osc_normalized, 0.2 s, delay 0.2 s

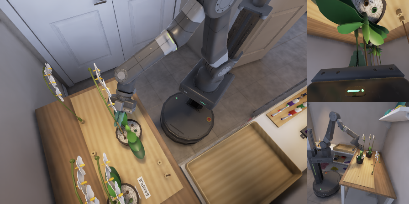R 630 -184 248, 71 25 -66, -33 94 0, 3. Base. Camera 708 57 874, -37 -26 -89, -62 79 2

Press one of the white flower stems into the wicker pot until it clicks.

[0.002, 0.002, -0.080, 0.000, 0.000, 0.000, 0.99, 0.000, 0.000, 0.000]
